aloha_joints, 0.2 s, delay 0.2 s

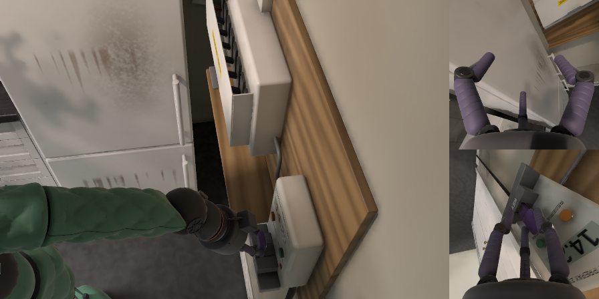R joints 38 -3 -4 123 146 -22 -120, 396 -538 190, 42 -32 -85, 89 30 33, 40. L joints 66 -35 16 130 79 84 45, 334 339 381, 90 -42 -7, -43 -90 -11, 102. Torso joints 413. Camera 59 -712 1032, 48 35 -81, 60 -80 1
[1.153, -0.613, 0.276, 2.271, 1.380, 1.472, 0.785, 1.00, 0.657, -0.053, -0.076, 2.154, 2.552, -0.387, -2.089, 0.39, 0.413]

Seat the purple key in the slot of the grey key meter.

[1.154, -0.613, 0.276, 2.271, 1.380, 1.472, 0.785, 1.00, 0.668, -0.042, -0.059, 2.163, 2.514, -0.351, -2.054, 0.01, 0.413]
